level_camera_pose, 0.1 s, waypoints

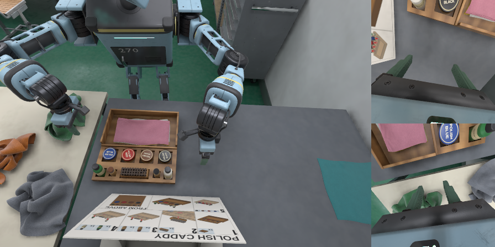R -396 641 392, 0 100 -1, -2 -1 -100, 49. L 94 642 303, 0 100 0, 1 0 100, 100. Base. Camera 770, 4 84 54, 100 -4 0
R401660348500600499498499400049 L523660326500600500501500600100 B500500500

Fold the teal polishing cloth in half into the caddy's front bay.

R401660348500600498498498400049 L523660326500600499502501600100 B505518500
